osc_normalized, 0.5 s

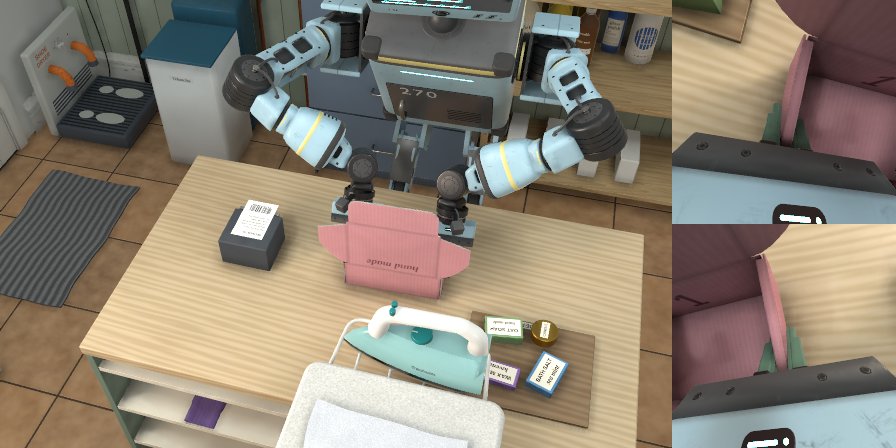R 526 -110 27, 51 2 -86, 3 -100 0, 9. L 526 100 24, 48 2 -88, 4 -100 1, 9. Base. Camera 1639 224 1363, -65 -22 -73, -28 96 -4

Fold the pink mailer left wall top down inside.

[0.000, 0.000, 0.002, 0.003, -0.010, 0.002, 0.38, -0.002, 0.000, -0.001, 0.003, 0.010, -0.005, 0.37, 0.002, 0.000, 0.000]
